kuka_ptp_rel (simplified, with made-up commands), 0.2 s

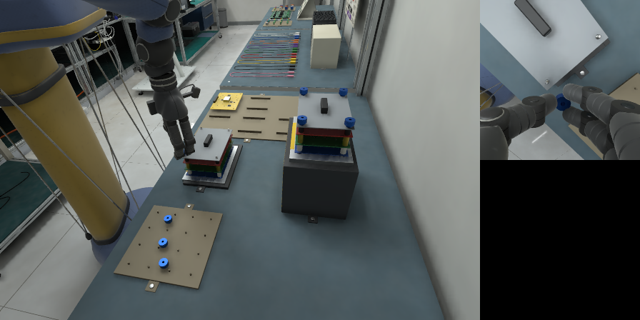R joints 87 74 -121 131 -65 -22 -155, 435 -433 126, -1 0 -100, 45 -89 0, 6, tips 0 -15 176, 15 13 178, -15 14 178. Torso joints 897. Base. Camera 570 -1029 538, 3 78 -62, 99 -10 -7

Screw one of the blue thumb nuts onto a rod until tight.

PTP_REL {A1 -0.46, A2 -1.57, A3 0.10, A4 1.14, A5 -0.58, A6 -1.25, A7 -3.73}
GRIP(0.0)
SET_base({forward 0.0, left -0.1, turn_left -0.04})
